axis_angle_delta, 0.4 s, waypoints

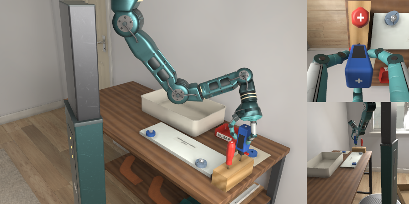R 480 -329 966, 0 0 -100, 25 97 0, 41, tips 0 -27 152, 28 16 152, -23 13 151. Base. Camera -271 -1046 1548, 39 83 -41, 90 -43 1

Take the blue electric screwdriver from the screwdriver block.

position: 0.0 0.0 6.2; rotation: 0.41 -0.22 0.89 0.1; gripper: 2.6; thumb: 0.0 3.0 -1.6; index: -3.6 -2.1 -2.3; middle: 3.2 -1.8 -2.1
base: 0.0 0.0 0.0
